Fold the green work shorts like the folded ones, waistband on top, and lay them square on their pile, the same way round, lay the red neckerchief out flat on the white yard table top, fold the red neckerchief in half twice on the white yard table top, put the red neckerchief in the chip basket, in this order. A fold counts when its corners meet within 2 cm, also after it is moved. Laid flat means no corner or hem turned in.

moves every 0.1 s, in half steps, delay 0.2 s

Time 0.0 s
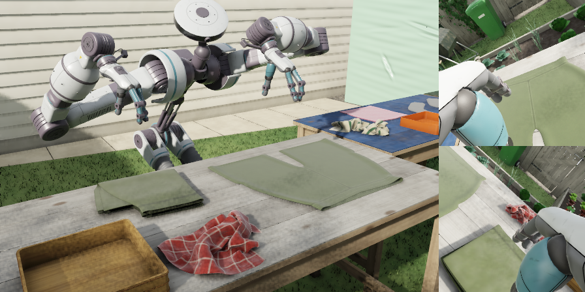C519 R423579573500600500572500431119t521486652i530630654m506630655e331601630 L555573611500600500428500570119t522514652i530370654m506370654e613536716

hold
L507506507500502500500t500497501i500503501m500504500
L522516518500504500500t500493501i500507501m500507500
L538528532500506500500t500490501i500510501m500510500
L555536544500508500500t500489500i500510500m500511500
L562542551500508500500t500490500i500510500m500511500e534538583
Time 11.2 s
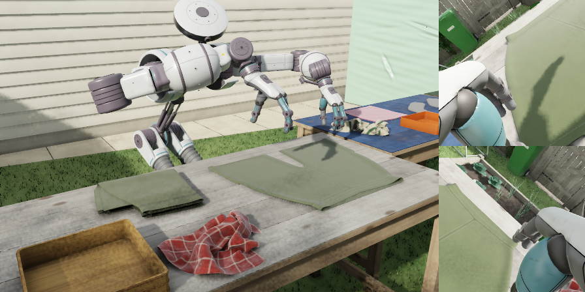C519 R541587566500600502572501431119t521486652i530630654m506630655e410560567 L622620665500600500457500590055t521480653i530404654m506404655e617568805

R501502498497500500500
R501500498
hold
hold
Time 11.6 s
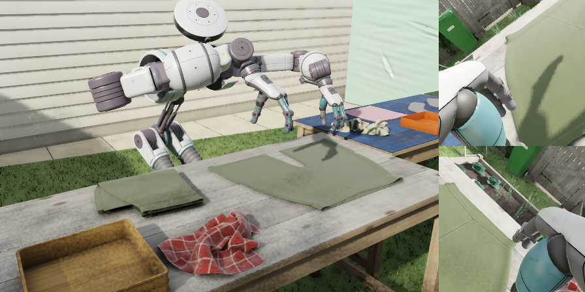C519 R541587565500600500572500431119t521486652i530630654m506630655e410559567 L622620665500600500457500590055t521480653i530404654m506404655e617568805

hold
R520506499500502500500t500502501i500498501m500497500
R543514501t500506501i500494501m500494500
R570522501t500509501i500491501m500491500
R586526502t500510501i500490500m500490500
R595530501t500510500i500490500m500489500e591504493
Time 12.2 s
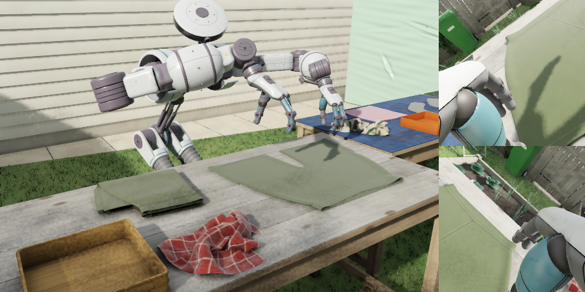C519 R545588565500600500572500430118t521489653i530627654m506627654e414559566 L621619665500600500457500590055t521480653i530404654m506404655e617568805

R595530504t500511500i500490500m500489500e588502496
R594528503t500511500i500490500m500489500e590502500
R594528503t500511500i500489500m500489500e586508502
R595528501t500511500i500489500m500489500e589508506
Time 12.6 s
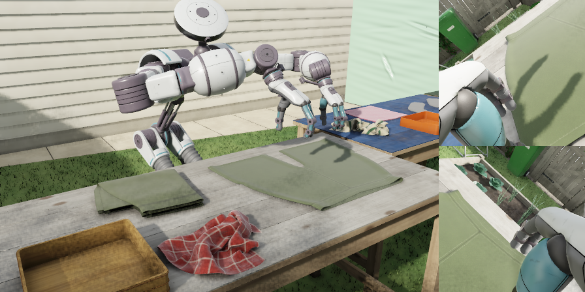C519 R563594565499600500572501430091t522502653i530613655m506614654e431560564 L622620665500600500457500590055t521480653i530404654m506404655e617568805

R595528501t500510500i500489500m500489500e591506510
R596526502t500508500i500496500m500495500
R594530503t500502500i500496500m500495500
R594528503498502499500t500502500
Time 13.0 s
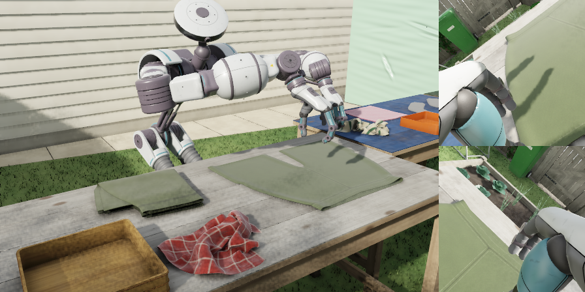C519 R582599566499600501572501430064t522515653i530600655m506601655e449561566 L622620665500600500457500590055t521480653i530404654m506404655e617568805

R595528501i500497500m500498500
R596528502t500510499i500492499m500496499e588508528
R595530501t500501500i500500499m499500500e586508531
R595528501i500502500m500501500e588508535
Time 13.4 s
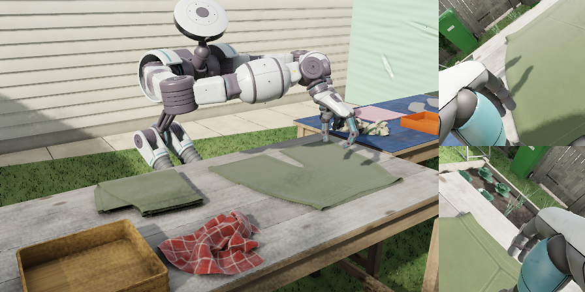C519 R600605566499600501571501429057t522519653i530596655m506596655e468564570 L622620665500600500457500590055t521480653i530404654m506404655e617568805

R595528501e587512540
R595528501m500501500e586512544
R594526503e586510549
R585524501
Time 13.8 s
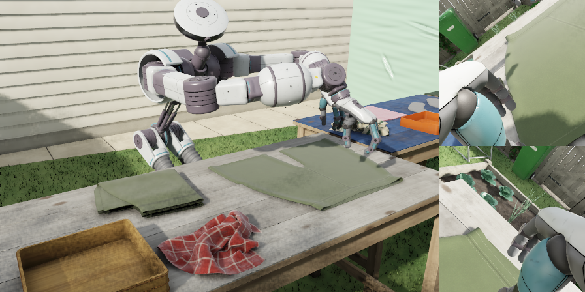C519 R619611566499600501571501429055t521521653i530596655m506596654e486565577 L622620665500600500457500590055t521480653i530404654m506404655e617568805

R575520502
R557514499
R540512499
R520506499
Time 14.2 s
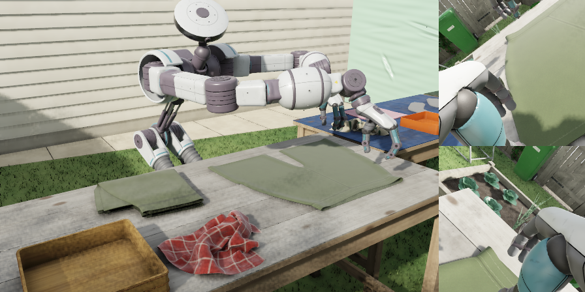C519 R637616567499600501571502429055t521520653i530596655m505596654e503567587 L622620665500600500457500590055t521480653i530404654m506404655e617568805

hold
hold
hold
hold
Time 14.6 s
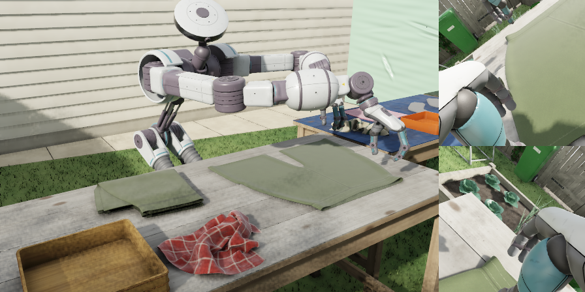C519 R642617567499600501571501429055t521520653i530596655m505596654e508568591 L622620665500600500457500590055t521480653i530404654m506404655e617568805

R503510500500504500500 L503508500
R504520501500510500500 L503518500
R508534503500514500500 L506530499
R509538504498516499500 L506536499
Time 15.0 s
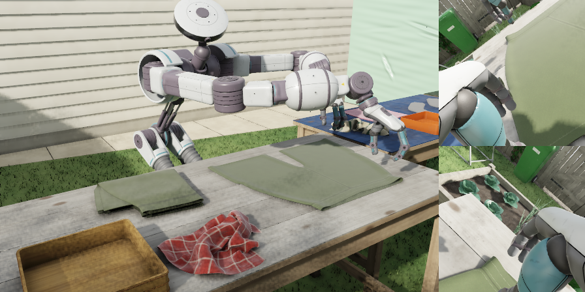C519 R642617567500600500570500429055t521520653i530596655m505596654e508568591 L622620665500600500457500590055t521480653i530404654m506404655e617569805

R509542504498516499500 L506538499
R509542504498518499500e519512518 L506538499
R509540504500516500500 L506534499
R509534504500514500500 L506530499
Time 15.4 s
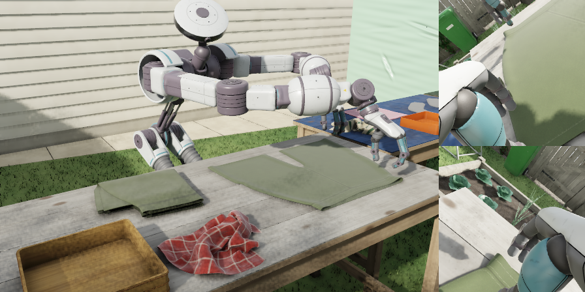C519 R644625568500600500562500422055t521520653i530596655m505596654e511572594 L623627665500600500457500590055t521480653i530404654m506404655e617571805

R504526501500510500500 L503524500
R503518502498508499500 L503516500
hold
L500502500
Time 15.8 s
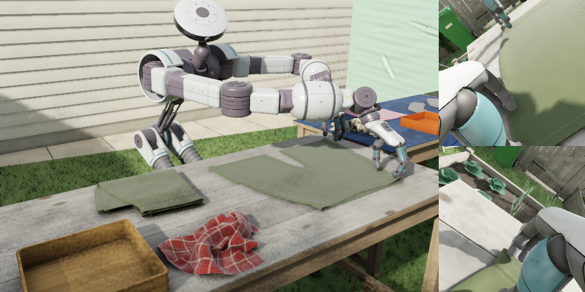C519 R645632568500600500554500416055t521520653i530596655m505596654e515574597 L624633665500600500457500590055t521480653i530404654m506404655e617573805

hold
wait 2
R500502500 L500502500
R500504500 L500504500
R500508500 L500506500
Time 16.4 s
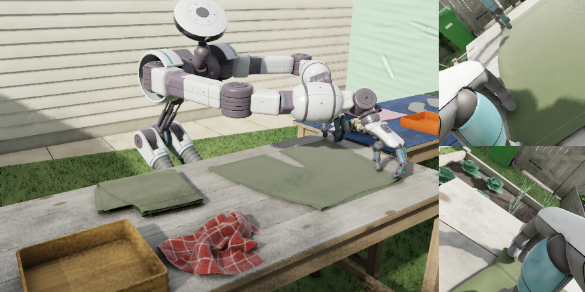C519 R646633568501600500553499415055t521520653i530596655m505596654e515575598 L624634665500600500457500590055t521480653i530404654m506404655e617573805

R500508500 L500506500
R500508500 L500508500
R500506500 L500508500
R500508500 L500508500
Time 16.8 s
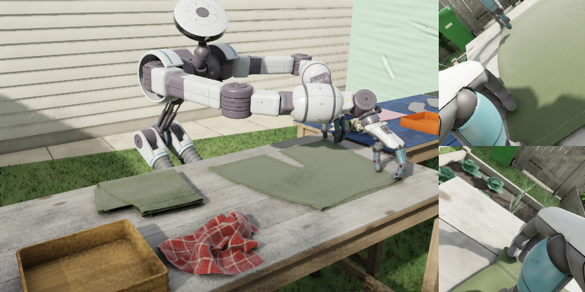C519 R646634568501600500553499415055t521520653i530596655m505596654e515576598 L624635665500600500457500590055t521480653i530404654m506404655e617573805

R500508500 L500506500
R500508500 L500506500
R501506498 L500506500
R500506500 L500506500
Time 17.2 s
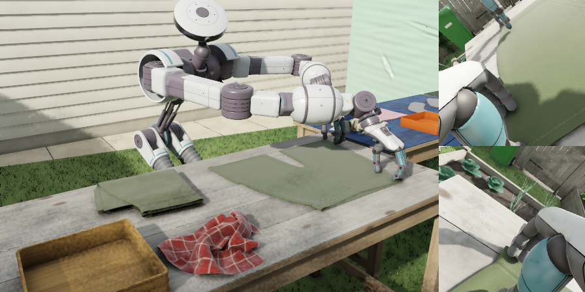C519 R646636568501600500553499415055t521520653i530596655m505596654e515576598 L624636665500600500457500590055t521480653i530404654m506404655e617574805

R500508500 L500506500
R500508500 L500508500
R500508500 L500508500
R500508500 L500508500
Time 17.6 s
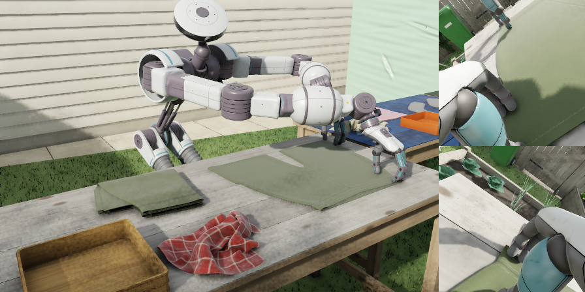C519 R646637568501600500553499415055t521520653i530596655m505596654e515577598 L624638665500600500457500590055t521480653i530404654m506404655e617574805

hold
L502508501m500499499
Rm501499500
Ri500499500
Lt501500501i501500501
hold
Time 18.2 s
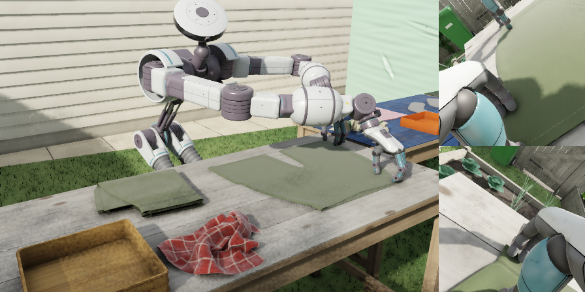C519 R645637568501600500553499415055t522520653i530596655m506596654e515578598 L624638665500600499457501590055t521480653i530404654m506404654e617574805

Rt500502500i500498500m500498500 Lt500499500i500501500m500501500
Rt500505500i500495500m500495500 Lt500495500i500505500m500504501
Li500506500
R501510498i500495500m500495500 Lt500495500i500505500m500504500
R501510498t500505500i500495500m500495500 Lt500495500i500506500m500506500
Rt500501500i500495500 Li500507500
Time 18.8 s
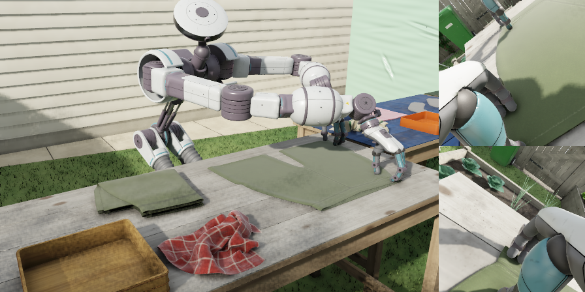C519 R645637568501600500553499415050t522522653i530592655m506592654e515578598 L624638665500600499457501590050t521477653i530406655m506407655e617574805

Ri500495500m500495500 Lt500496500m500505500
Ri500495500m499495500 Lt500495500i500501500m500505500
R501508498i500495500 Lt500495500i500500499m500505500
Ri500494500m500495500 Lt500495500m500505500
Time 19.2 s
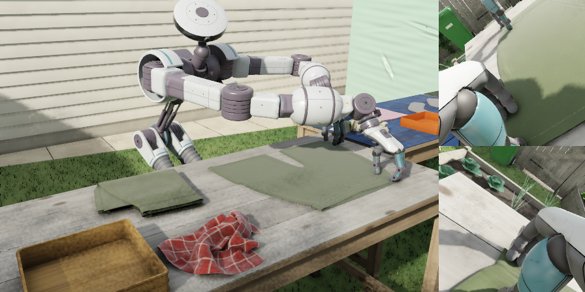C519 R645637568501600500553500415045t522521654i530587655m506587654e515578598 L624638665500600499457501590042t521473654i530409655m506412655e617574805

Ri500494500m500495500 Lt500495500m500505500
Ri500494500m500495500 L500508500t500494500m500505500
R500510500i500494500m500495500 Lt500494500i500501500m500505500
Ri500494500m500495500 Lt500494500m500506500
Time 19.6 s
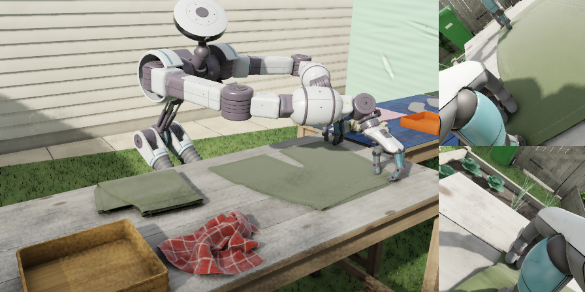C519 R646637568501600500553499415040t522521654i530581655m506582654e515578598 L624638665500600499457501590035t521469654i530408655m506418655e617574805

Ri500493500m500495500 Lt500494500m500506500
R501510498i500493500m500495500 Lt500494499m500506499
Ri500493500m500495500 L503508500t500493499m500506499
Ri500493499m500495500 Lm500506500
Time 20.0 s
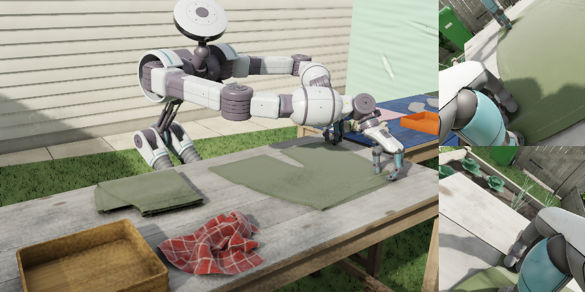C519 R645637568501600500553499415033t522521654i530574655m506576654e515578598 L624638665500600500457500590026t521463654i530408655m506425655e617574805

Ri500492499m500495500
Ri500493499m500495500 L502508501t500496500m500505500
Ri500494499m500495500 Lm500506500
Rm500495500 Lt500496500m500506499
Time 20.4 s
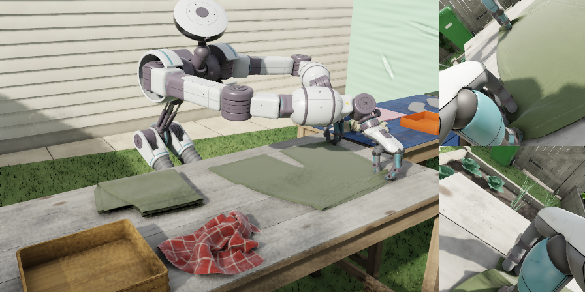C519 R646637568501600500553499415026t522521654i530566655m506570654e515578598 L624638665500600500457501590017t521458653i530409655m506431655e617574805

Rm500495500 Lt500495500m500506500
Rm500495500 L502510501t500495500
Rt500518498i500494498m500497499 Lt500494500
Rt502530494i499487494m501495496 Lt501493497i500504499m500503498
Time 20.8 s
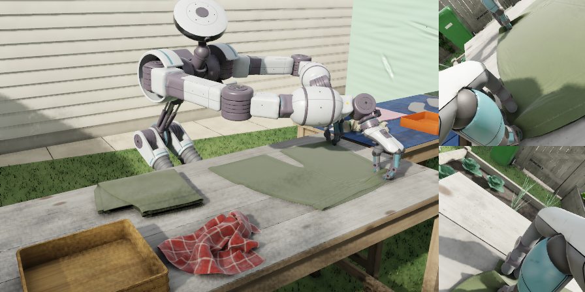C519 R645638568501600500553499415020t522521654i530560654m506564654e515578598 L624638665500600499457501590012t521455654i530408655m506437655e617574805

Rt503539490i499481491m501492495 L503508500t502481493i499512498m500507496
Rt503532491m501491496 Lt503471488i499520496m501511494
Rt503528491 L500508500t503470487i500519496m501512494
Rt503529491
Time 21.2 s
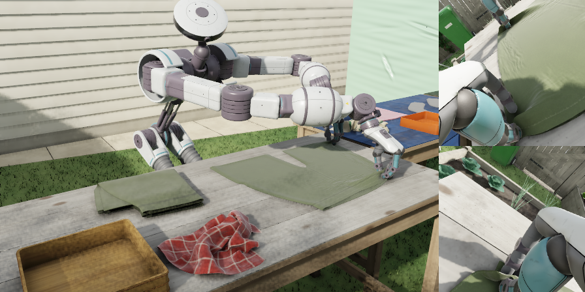C519 R645638569501600500553500415002t522534652i529555652m506559652e515578598 L624638665500600500457500590006t522451653i530412654m506438655e617574805

Rt503530490m500493497 L502508501t500482491
L502508501
Rt503530490 Lm501503498
R502510497 Lt500484492
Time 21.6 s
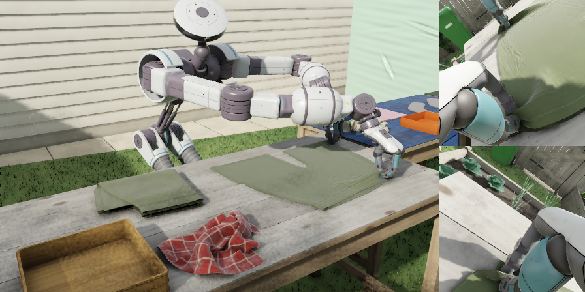C519 R645638569501600500553500415001t522536653i529556653m506557652e515578598 L624638665500600500457501590000t526439649i530418653m506446651e617575805

Li499513496
hold
Rt503530490
L503510500
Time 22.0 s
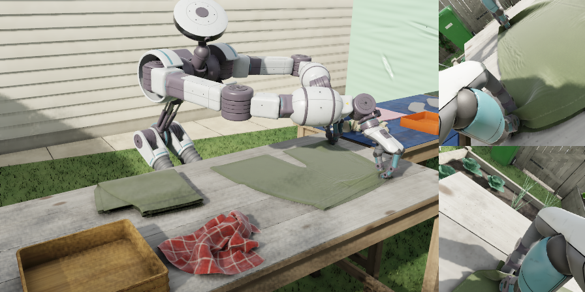C519 R645638569501600500553500415000t522536653i529557653m505556652e515578599 L624638665500600499457501590000t525437649i530418653m507449649e617575805

hold
hold
L502508501
hold
hold
L503510500
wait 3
L502508501
hold
hold
L503510500
hold
hold
R501500496501500498500 L501494498
R500490497 L501476498503500500500
R498476496503500495500t503530490 L498454496504500498500
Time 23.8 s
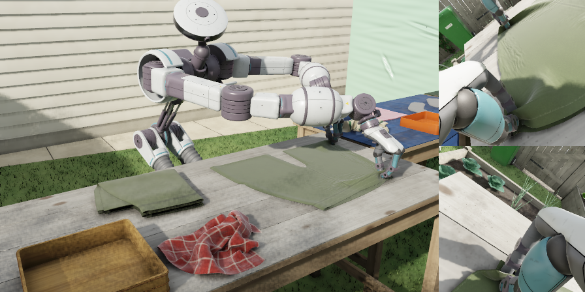C519 R645638569501600500553500415000t522536653i529557653m505556652e515578599 L624638665500600499457501590000t525437649i530417653m507449649e617575805

R493462495503500492500 L491438496503500495500
R490454493503500492500 L483430493503500495500
R489458495503500492500t503530490 L481430489503500495500
R489462492506500492500 L480434486503500495500e509474480
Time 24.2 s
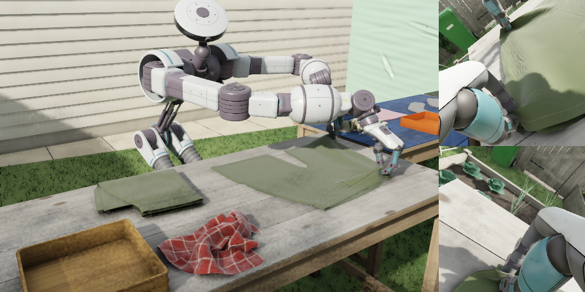C519 R645633568504600502553499415000t522537653i529557653m505556653e513577596 L623629664502600501457500590000t524436648i530417653m507449649e617573804

R485464490506500492500 L477436484503502495500
R482462487505500493500 L471438482505502496500
R481464489505500493500e470484476 L467438481505500496500
R479466488505500493500 L465442480503500495500
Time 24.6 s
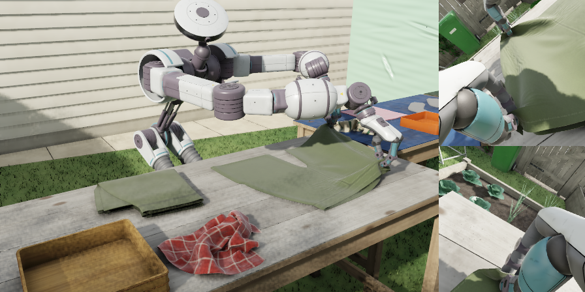C519 R642625566510599505553499415000t522537653i529557653m505556653e508575591 L619616661506600503458500591000t524436648i530417653m507449649e619568800

R478468487505500493500 L463444479503500495500
R474468484505500493500 L459448475503500495500
R474470484505500493500 L458448473503500495500e512470452
R474474484505500493500 L459458475
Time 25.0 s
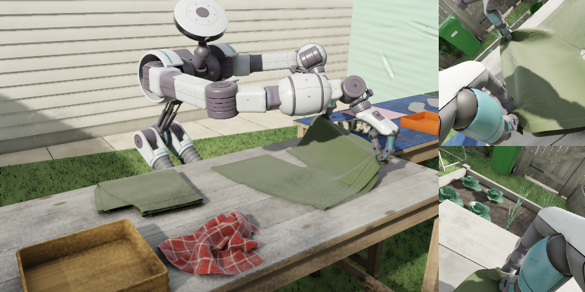C519 R638618564514599508553499415000t522537653i529558653m505556653e501572586 L612604658509599505458499591000t524436648i530417653m507449649e621564793

R478478487503500495500 L463462479502500497500
R481486492502500497500 L470474484
R487490494 L480482486501500498500
R493496495501500498500 L490492493
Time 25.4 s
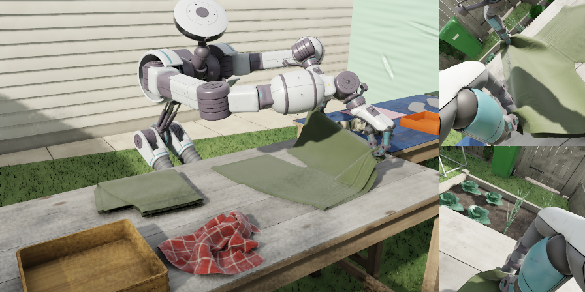C519 R634613561518598510553499415000t522537653i529558653m505556653e494572582 L604595653512599507458499591000t524436648i530417653m507449649e623559783

hold
hold
hold
hold
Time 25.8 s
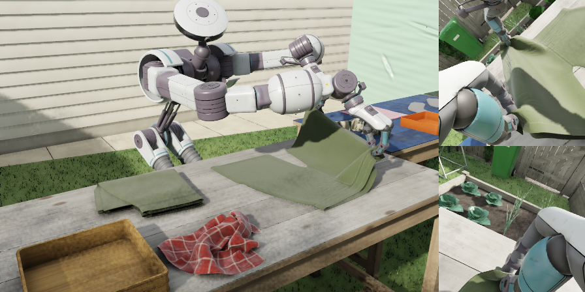C519 R632612561519598511553499415000t522537653i529558653m505556653e492572580 L602594652512599507458499591000t524436648i530417653m507449649e624558780

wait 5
R492492497 L489488495501500498500
R486484492502500497500 L475478487
R475476487503500495500 L457466477501500496500
R467476481505500493500e459492478 L446462472502500494500e503466443
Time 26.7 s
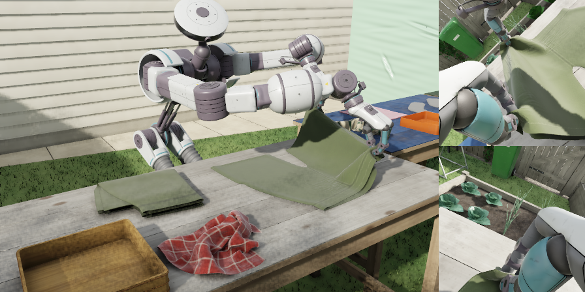C519 R632611561519598511553499415000t522537653i529558653m505556653e492572580 L601593651513599507458499591000t524436648i530417653m507449649e624558779

R462476481505500493500 L438462466502500494500e504462432
R462478478505500493500 L437464465503500495500e500462427
R462484478505500493500 L435470464503500495500e498466420
R462488478505500493500 L436474462503500495500e493464417
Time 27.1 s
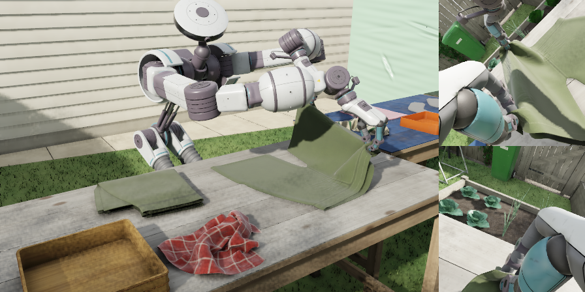C519 R625606557524596513552499415000t522537653i529558653m505556653e484570576 L590585645516598508457500590000t524436648i530417653m507449649e625552768

R460488477505500493500 L435478461
R459492478505500493500 L432482461502500497500
R460488477505500493500 L433484460503500495500
R459492475505500493500 L433490460503502495500e479470412
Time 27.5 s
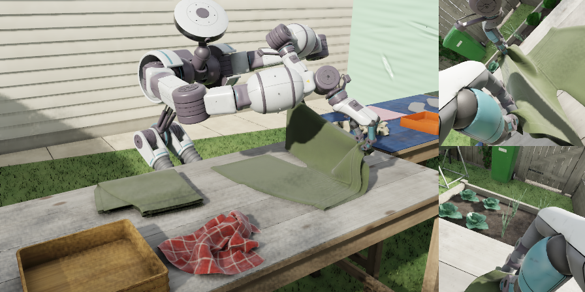C519 R618604553528595516552499415000t522537653i529558653m505556653e475572572 L577581638519598510457499590000t524436648i530417653m507449649e624546752

R459496475505500493500 L433494460503502495500e477472415
R459500475505500493500 L432496461e471470416
R460504477505500493500 L430500460502500497500
R461498475505500493500 L433502460502500494500
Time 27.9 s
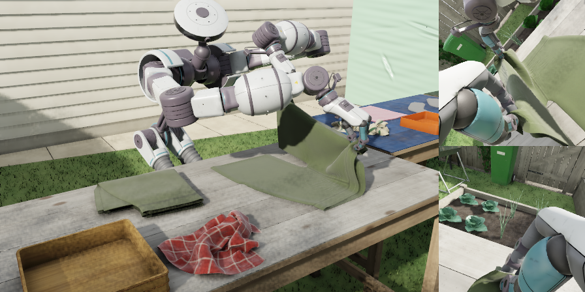C519 R610602548533593518552498415000t522538653i529558653m505556653e465573569 L564578630522597512458499591000t524436648i530417653m507449649e620540735

R459504478505500493500 L433508460502500494500
R459506475505500493500e445510491 L433510460503500495500
R459510475505498493500e450508491 L432512461502500497500e458482421
R460508477505498493500 L432516461502500497500e450462428
